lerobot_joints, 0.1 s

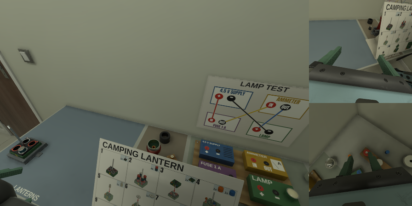R joints 57 72 -55 83 -135 55 60, 524 -628 107, 46 -38 -80, -63 -78 1, 44. L joints -36 15 68 136 -79 73 -55, 201 447 199, 76 -37 -53, -45 -89 -4, 110. Torso joints 488. Base. Camera 136 27 627, 77 25 -58, 31 -95 0
{"right_j1.pos": 57.2, "right_j2.pos": 71.7, "right_j3.pos": -55.4, "right_j4.pos": 82.5, "right_j5.pos": -134.5, "right_j6.pos": 55.2, "right_j7.pos": 60.3, "right_grip.pos": 40, "left_j1.pos": -36.0, "left_j2.pos": 15.0, "left_j3.pos": 67.7, "left_j4.pos": 135.8, "left_j5.pos": -78.9, "left_j6.pos": 72.9, "left_j7.pos": -54.6, "left_grip.pos": 100, "t1.pos": 487.7, "forward.pos": 0.0, "left.pos": 0.0, "turn_left.pos": 0.0}

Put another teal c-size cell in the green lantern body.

{"right_j1.pos": 57.0, "right_j2.pos": 71.8, "right_j3.pos": -55.4, "right_j4.pos": 82.7, "right_j5.pos": -135.4, "right_j6.pos": 55.1, "right_j7.pos": 60.9, "right_grip.pos": 40, "left_j1.pos": -36.0, "left_j2.pos": 15.0, "left_j3.pos": 67.6, "left_j4.pos": 135.8, "left_j5.pos": -78.9, "left_j6.pos": 72.9, "left_j7.pos": -54.6, "left_grip.pos": 100, "t1.pos": 487.7, "forward.pos": -0.1, "left.pos": 0.1, "turn_left.pos": 0.0}
